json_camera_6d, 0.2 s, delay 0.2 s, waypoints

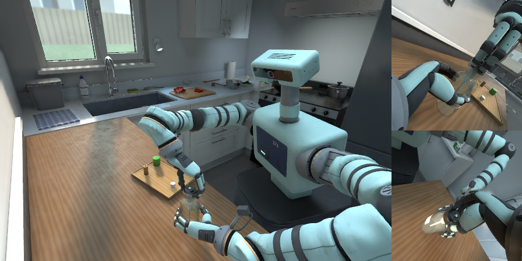R -16 162 557, -2 91 42, 83 25 -50, 29, tips 12 17 104, 20 59 105, 5 59 105. L -15 225 578, -28 -25 93, 96 -10 26, 48, tips 13 -9 104, 18 -69 105, 3 -70 106. Base. Camera 525, 2 -91 -42
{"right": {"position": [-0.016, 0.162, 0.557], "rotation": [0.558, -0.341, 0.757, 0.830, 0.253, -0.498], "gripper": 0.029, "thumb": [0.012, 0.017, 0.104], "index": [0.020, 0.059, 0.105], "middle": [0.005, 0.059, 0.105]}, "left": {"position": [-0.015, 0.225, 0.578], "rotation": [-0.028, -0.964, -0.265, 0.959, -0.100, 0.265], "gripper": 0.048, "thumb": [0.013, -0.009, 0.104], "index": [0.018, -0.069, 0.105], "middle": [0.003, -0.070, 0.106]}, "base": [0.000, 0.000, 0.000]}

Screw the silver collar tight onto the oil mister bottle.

{"right": {"position": [-0.016, 0.167, 0.559], "rotation": [0.560, -0.346, 0.753, 0.828, 0.249, -0.502], "gripper": 0.015, "thumb": [0.015, 0.041, 0.097], "index": [0.018, 0.048, 0.102], "middle": [0.005, 0.048, 0.101]}, "left": {"position": [-0.015, 0.226, 0.579], "rotation": [-0.031, -0.965, -0.262, 0.959, -0.102, 0.264], "gripper": 0.033, "thumb": [0.013, -0.044, 0.095], "index": [0.017, -0.046, 0.100], "middle": [0.003, -0.056, 0.103]}, "base": [0.001, 0.000, 0.000]}
